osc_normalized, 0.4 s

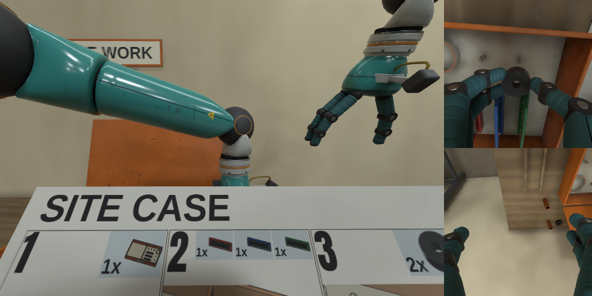R 520 -263 301, 42 2 -91, -1 100 1, 126, tips 0 -72 145, 12 71 147, -12 71 146. L 481 -24 88, -1 -1 -100, -100 -3 1, 28, tips 0 23 145, 12 -22 146, -12 -23 146. Base. Head 0 5. Camera 200 0 307, 100 0 -9, 0 -100 0

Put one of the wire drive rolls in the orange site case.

[0.000, 0.000, 0.000, 0.000, 0.000, 0.000, -1.00, 0.000, 0.000, 0.000, 0.000, 0.000, 0.000, 0.000, 0.000, 0.000, -0.015, -0.058, -0.162, 0.000, 0.000, 0.000, 0.78, 0.000, 0.000, 0.000, 0.000, 0.000, 0.000, 0.000, 0.000, 0.000, 0.000, 0.000, 0.000, 0.000, 0.000]
